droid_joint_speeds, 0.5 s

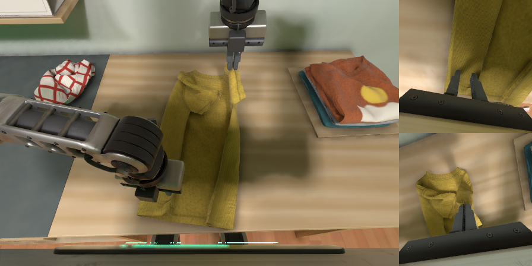R joints 104 19 -112 84 -83 75 67, 512 -84 935, 13 -8 -99, -8 -99 7, 3. L joints 64 33 -97 136 -121 91 95, 234 85 821, 1 0 -100, -14 -99 0, 24. Torso joints 396. Base. Head 0 58. Camera 109 0 1255, 53 0 -85, 0 -100 0

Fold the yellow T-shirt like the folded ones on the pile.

[-0.11, -0.42, -0.12, -0.28, -0.11, -0.03, -0.13, 0.97, 0.00, 0.00, 0.00, 0.00, 0.00, 0.00, 0.00, 0.78, -0.001, 0.000, 0.000, 0.000, 0.00, 0.00]
